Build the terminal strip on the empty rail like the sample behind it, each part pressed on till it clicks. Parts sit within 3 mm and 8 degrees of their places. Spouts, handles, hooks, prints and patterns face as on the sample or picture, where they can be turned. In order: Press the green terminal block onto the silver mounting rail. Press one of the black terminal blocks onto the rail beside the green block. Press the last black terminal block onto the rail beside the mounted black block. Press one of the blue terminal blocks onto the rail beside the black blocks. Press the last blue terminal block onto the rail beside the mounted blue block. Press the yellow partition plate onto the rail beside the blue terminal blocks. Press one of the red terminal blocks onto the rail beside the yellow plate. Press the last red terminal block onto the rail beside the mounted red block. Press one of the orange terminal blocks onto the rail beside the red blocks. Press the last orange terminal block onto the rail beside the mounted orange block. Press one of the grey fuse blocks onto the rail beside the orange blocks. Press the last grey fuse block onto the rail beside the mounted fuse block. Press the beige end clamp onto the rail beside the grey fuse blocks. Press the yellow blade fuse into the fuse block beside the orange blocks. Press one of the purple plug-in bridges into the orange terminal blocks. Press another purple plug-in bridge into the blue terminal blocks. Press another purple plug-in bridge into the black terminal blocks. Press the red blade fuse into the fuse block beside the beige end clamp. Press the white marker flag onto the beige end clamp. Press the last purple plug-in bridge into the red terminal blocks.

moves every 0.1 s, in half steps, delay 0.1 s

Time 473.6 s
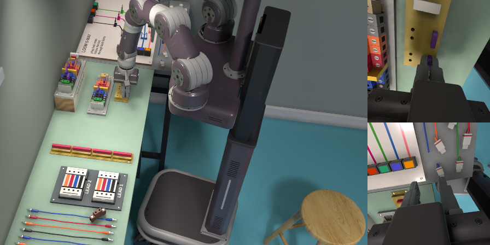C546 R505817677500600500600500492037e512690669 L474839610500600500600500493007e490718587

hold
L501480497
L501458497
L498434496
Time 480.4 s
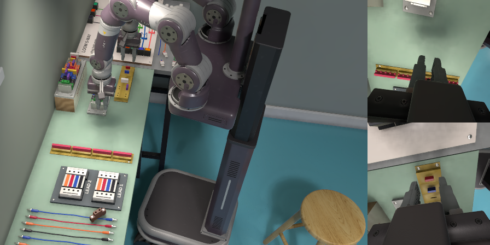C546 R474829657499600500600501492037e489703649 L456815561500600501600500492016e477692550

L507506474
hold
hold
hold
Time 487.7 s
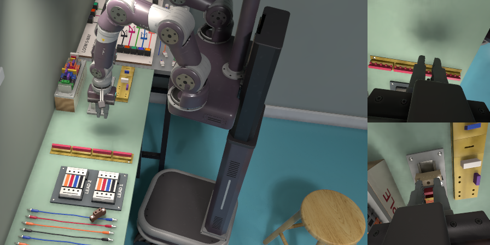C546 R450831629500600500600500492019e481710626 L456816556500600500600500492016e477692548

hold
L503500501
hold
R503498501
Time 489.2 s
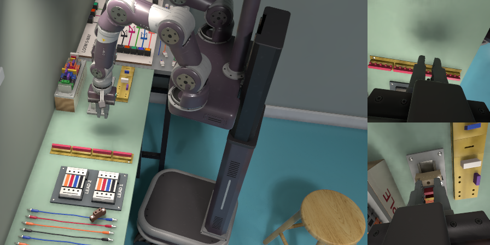C546 R450831629500600500600500492029e481710626 L456817556500600500600500492016e477693548

hold
R500488500
R502468499
R517454503
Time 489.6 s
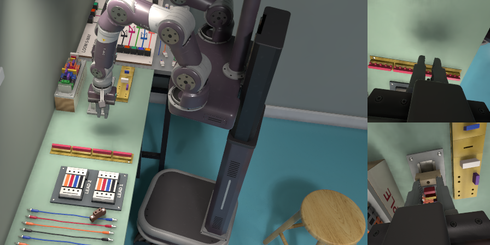C546 R450829629500600500600500492028e481710626 L456817556500600500600500492016e477693548

R551456508
R577476511
R587508512
R578528512500500500519
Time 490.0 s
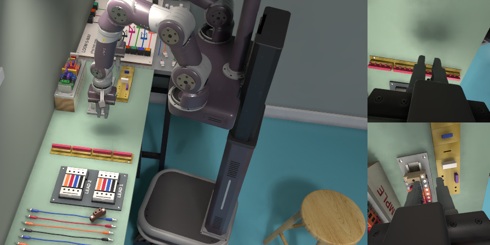C546 R461823631499600500600501492028e485700627 L457817556500600501600500492016e477693548

R556532510
R531524504
R514512502
R506502499
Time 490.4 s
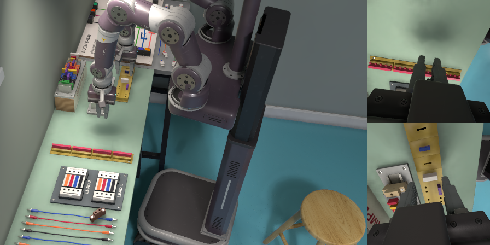C546 R471829633499600500600501492047e485702630 L456817556500600500600500492016e477693548

hold
hold
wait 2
R500504500
R502512499
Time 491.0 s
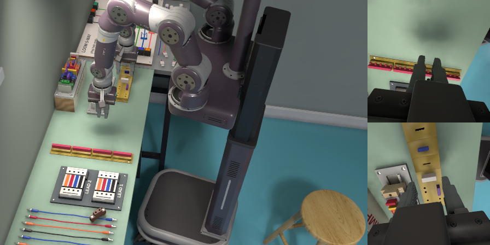C546 R472829633499600500600501492047e484703630 L456817556500600500600500492016e477693548

R502518499500498500500
R502524499
R503528501
R501528502
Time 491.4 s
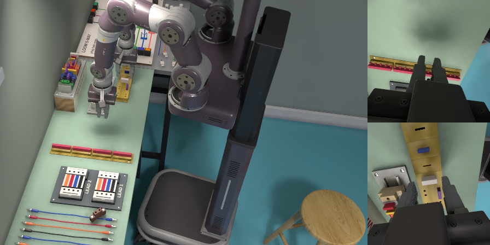C546 R472833632500600500600500493047e483706630 L456817556500600500600500492016e477693548

R500524500
R500518500
R502512499
hold
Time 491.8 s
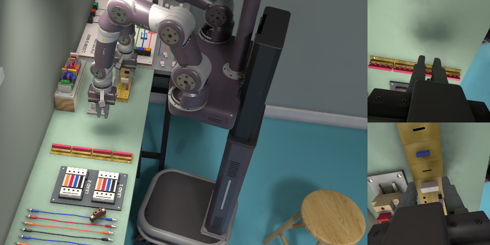C546 R472838633500600500600500493047e482712630 L456817556500600500600500492016e477693548

R502500499
R503500501500500500480
hold
R502498499
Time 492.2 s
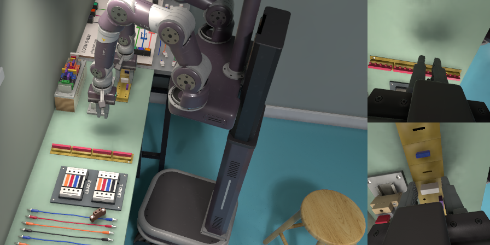C546 R472839633500600500600500493031e481712630 L456817556500600500600500492016e477693548

hold
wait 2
R502482499500500500490
R502464499
R500446500
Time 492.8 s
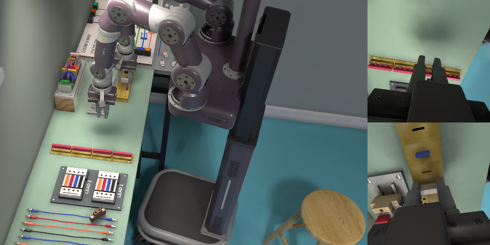C546 R471837633500600500600500493031e482709630 L456817556500600500600500492016e477693548

R496434500
R475422499
R452424497
R428454496
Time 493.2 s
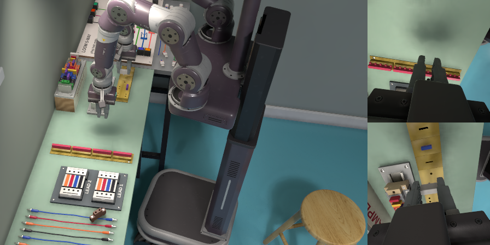C546 R469825633499600500600501493031e486699629 L456817556500600500600500492016e477693548

R416490493
R428508496
R452510497
R479506497499502503500
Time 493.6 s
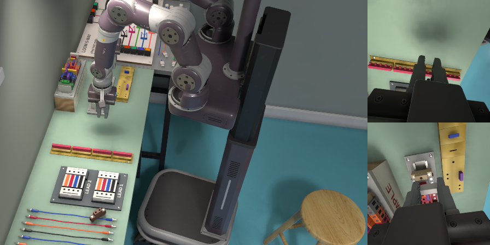C546 R453820632500600500600500493031e485700627 L456817556500600500600500492016e477693548

hold
R502498499
hold
hold
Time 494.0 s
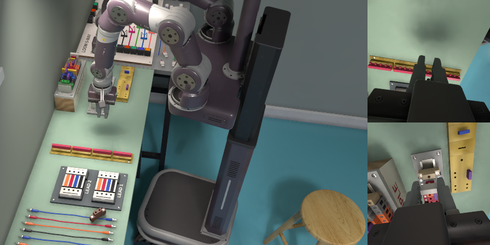C546 R451821631499600500600501492031e484702627 L457817556500600500600500492016e477692548

R501504502
R503512501
R503518501
R503520501
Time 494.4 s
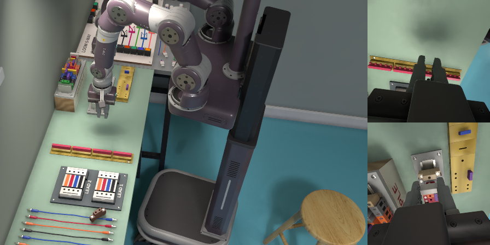C546 R450822632500600500600500492031e483703627 L456817556500600500600500492016e477693548

R503518501
R502514499
R502512499
R502510499
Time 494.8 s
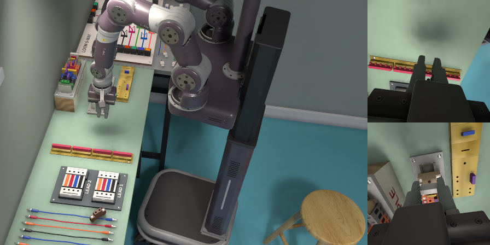C546 R450826632499600500600500492031e482706627 L456817556500600500600500492016e477693548

hold
hold
hold
R503506501
